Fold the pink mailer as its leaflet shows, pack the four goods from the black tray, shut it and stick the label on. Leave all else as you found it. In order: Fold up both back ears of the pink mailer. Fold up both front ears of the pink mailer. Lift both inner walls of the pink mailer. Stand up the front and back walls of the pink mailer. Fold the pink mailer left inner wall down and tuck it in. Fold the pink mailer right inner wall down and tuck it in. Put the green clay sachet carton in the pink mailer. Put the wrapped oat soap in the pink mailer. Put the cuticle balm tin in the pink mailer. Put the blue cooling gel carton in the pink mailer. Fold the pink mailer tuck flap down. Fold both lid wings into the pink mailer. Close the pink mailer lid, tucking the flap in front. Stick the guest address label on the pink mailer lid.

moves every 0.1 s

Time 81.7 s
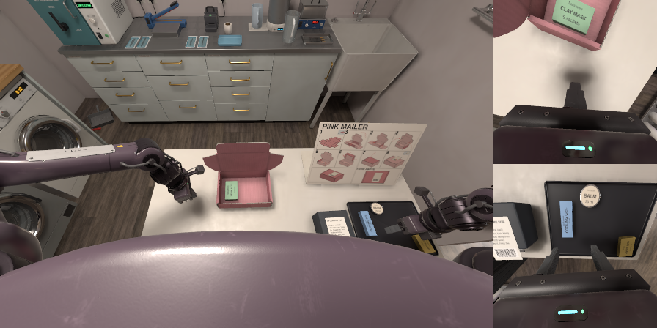C560 R637666277499600500599501513062e630544225 L447672311514599501529497404000e382563279 E500560

R550497484500499499500
R550497483
R551497483
R550498483500499500500
R548503484
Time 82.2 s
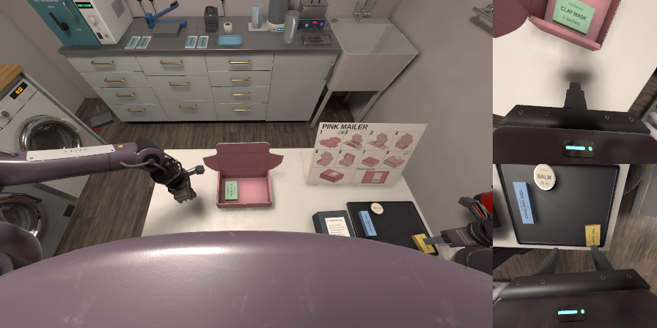C560 R663666269499600500599501514062e630543226 L447672311513599500529497404000e382563279 E500560

R545509485
R531520489500499499500
R515529494
R505528498
R500521498
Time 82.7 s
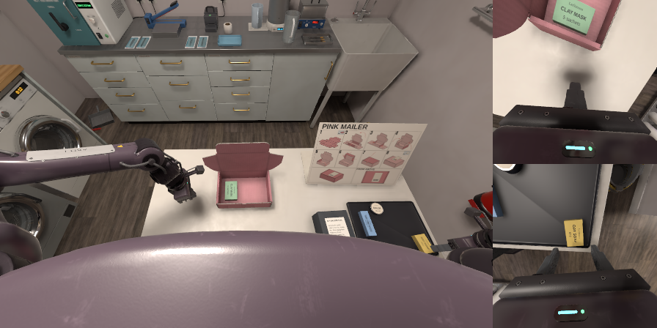C560 R677679264500600500599501516062e631552237 L446672311513599500529497404000e382563278 E500560

R498511498
hold
hold
hold
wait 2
R499499500
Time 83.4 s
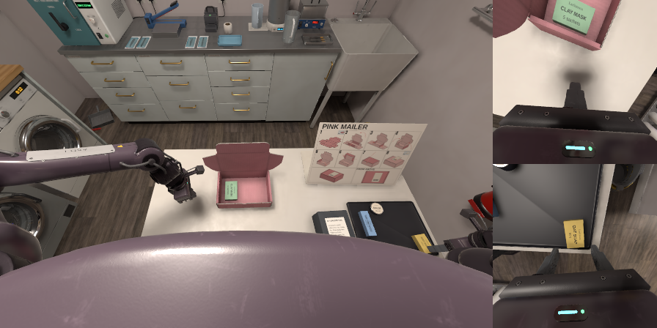C560 R677680264500600500599500515062e631554239 L447672311513599500529497404000e382563279 E500560

R498499500
hold
hold
hold
R499509499
R499519499
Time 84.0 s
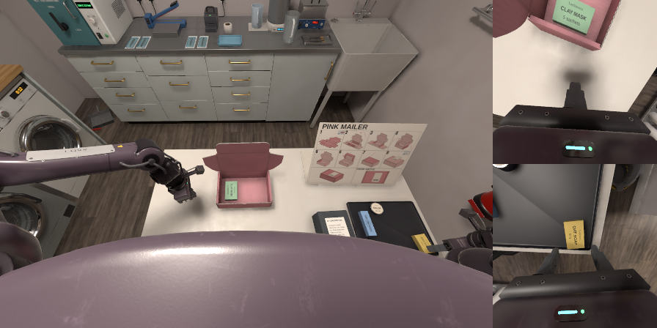C560 R677682264500600500599500515062e631555240 L447672311513599500529497404000e382563279 E500560

R499523499e497517520
R500521499
R500516501
R499513497
R499506498
